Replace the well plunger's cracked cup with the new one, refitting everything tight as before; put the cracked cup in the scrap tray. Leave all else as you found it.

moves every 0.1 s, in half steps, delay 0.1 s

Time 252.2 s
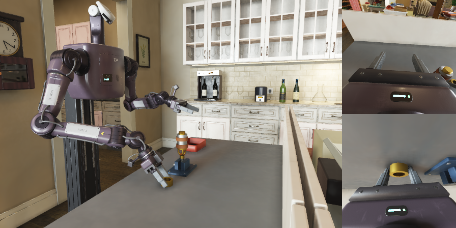C508 R494603483559579485524501597052e373543486 L532541572584531456454500411076e430538665

R496500500502502500500
hold
hold
R498498502500500502515
R500484502
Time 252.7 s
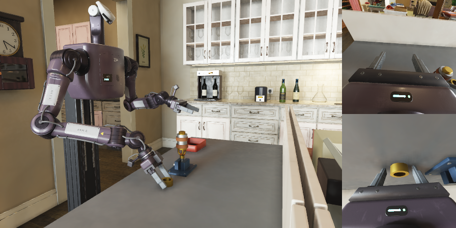C508 R494604483559579485525500597076e373543487 L532541571584531456454500411076e430538665

R500470502498496502500
R498468500484476508500
R498476500470452516500
R498486500460434524500
R498492500454422528500
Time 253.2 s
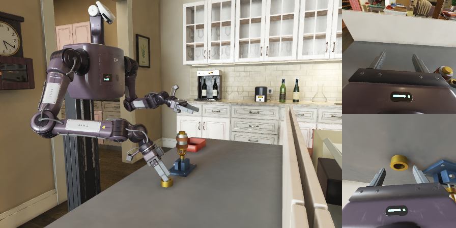C508 R494597483555582486499517599076e375541483 L532541572584531456454500411076e430538665

R498494500454414528500
R496494502456410528500
R496494502460410528500
R496492502462408528500
R498492502464406528500
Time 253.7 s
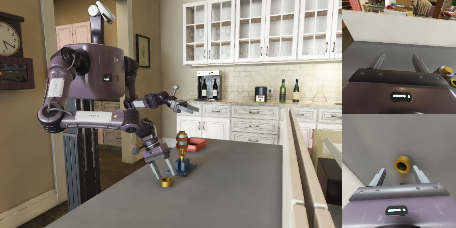C508 R493596483541591490422540549076e388533472 L532541572584531456454500411076e430538665

R498494502468406526500
R498494502472404524500
R496494500474404524500
R496492500478402524500
R498492502482400522500
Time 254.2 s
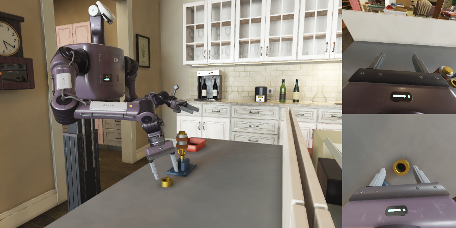C508 R493595484523597494417516446076e405522466 L532541572584531456454500411076e429538665

R500494502484400520500
R498494502486400520500e552458498
R500496504490400520500e558444496
R500498500494400520500e560432498
R498502500498402518500e554442506
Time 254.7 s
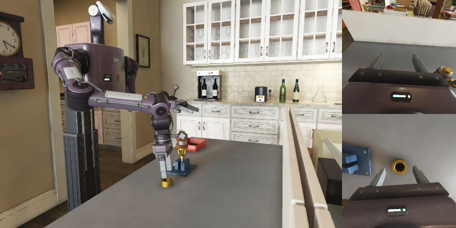C508 R493594484507600498498498400076e420508465 L532541572584531456454500411076e429538665

R496504500500412514500e544456510
R496516502500446508500
R498524500500480504500
R496518500
R498504500
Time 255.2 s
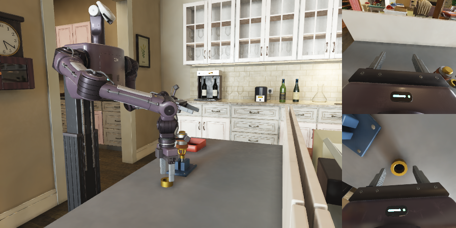C508 R493598484499600500541500409076e426504467 L532541572584531456454500411076e429538665

hold
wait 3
R496496502
R492494504
hold
hold
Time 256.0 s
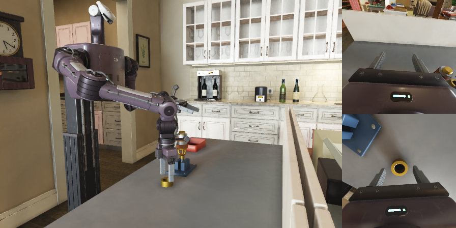C508 R492598484499600500540500409076e426504467 L532541572584531456454500411076e429538665

hold
R498506498500492498490
R498514498500484498500
R498522496500482500500
R498526496500482500500
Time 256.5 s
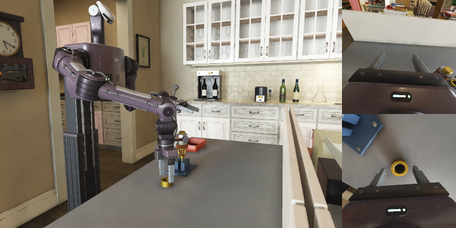C508 R492599484500600500546500411074e425504467 L532541572584531456454500411076e429538665

R498522500
R498516500500496500500
R498508500
hold
hold
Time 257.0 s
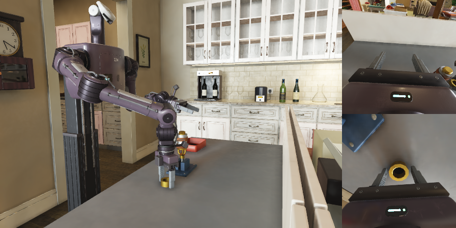C508 R492605483500600500554500416066e426506469 L532541572584531456454500411076e429538665

R498498500500500498472
hold
hold
hold
hold
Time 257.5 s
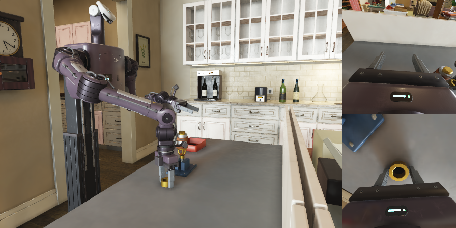C508 R492605483501600500554500416050e426506468 L532541572584531456454500411076e429538665

hold
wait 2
R498484502
R498468502500498500500
R502444506500486500500
R504426514500472500500
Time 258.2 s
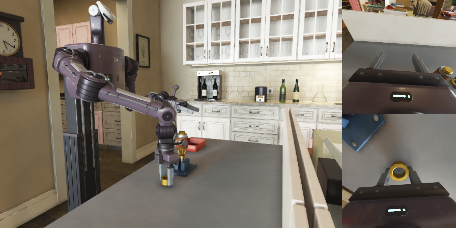C508 R492600484501600500555500417049e425503466 L532541572584531456454500411076e429538665

R508412524500458500500e522438492
R512406532500446500500e532418498
R514402536500440500500e532406504
R514404536500440502500e532404514
R514406540500442502500e532400524
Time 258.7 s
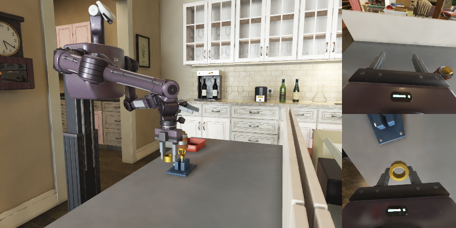C508 R496576491501600500587499451049e432481465 L532541572584531456454500411076e429538665

R516410546500442500500e530400534
R522416554500442500500e530406546
R526428562500442500500e534430556
R533452576500442500500
R535476586500442500500
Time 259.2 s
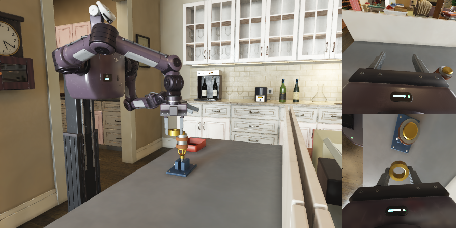C508 R503554506500600500600500506049e440459478 L532541572584531456454500411076e429537665

R533492582500446500500
R528502568502454500500
R516514540502472498500
R502520512500488498500
R496514498
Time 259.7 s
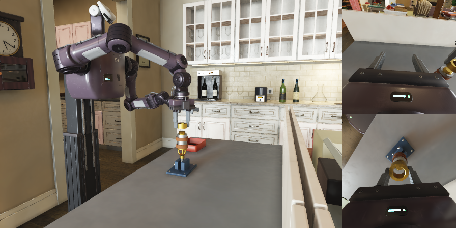C508 R510554523499600500590500544049e448459490 L532541572584531456454500411076e429538665

hold
hold
R498496500
hold
R498500502
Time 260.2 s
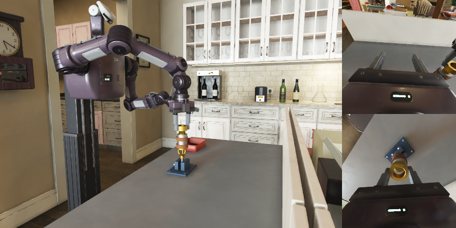C508 R510556523500600500589500545049e448460491 L532541572584531456454500411076e429537665

R498502504
R498504502
R498504500
R496506500
R496506500500506500500
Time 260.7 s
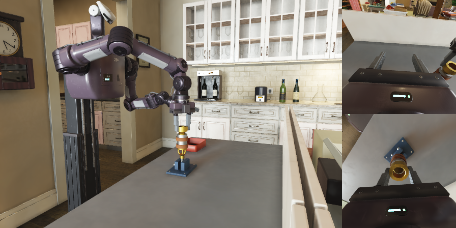C508 R511558524500600500589500545049e449461491 L532541572584531456454500411076e429537665

R498502504502532498500
R498498502498562500500
R498500502498584500500
R498500502500598500500e504518502
R498500502500604500500e504506506
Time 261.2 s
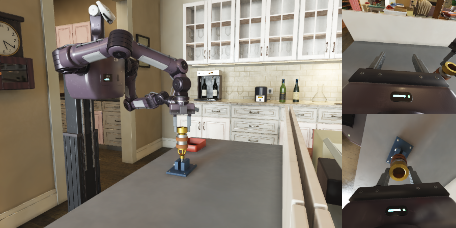C508 R510559523500600500600500494049e448465490 L532541572584531456454500411076e429538665

R498500502500604500500e504500508
R498500502500604500500e504500508
R500500502500604500500
R500500502500604500500e504502508
R500500502500606500500
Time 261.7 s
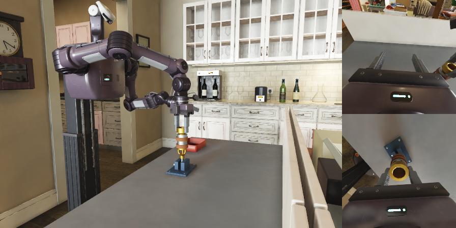C508 R510559524500600500549500413049e449465490 L532541572584531456454500411076e429538665

R500500502500606500500e502504504
R500500502502604500500e502500504
R500500502502604500500e502500504
R500500500502606500500e502500504
R500500500502604500500e504500508
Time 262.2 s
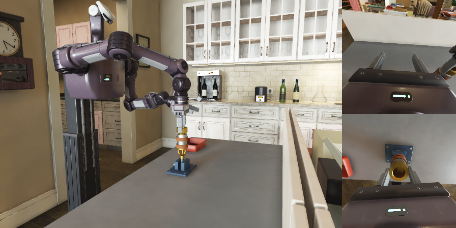C508 R510559524500600500462499407049e449466490 L532541572584531456454500411076e430538665

R500500500500604500500e502504504
R500500500500606498500e502506502
R500500500500606498500e502506502
R500500498500604498500e502500504
R500500498500604498500e502500504
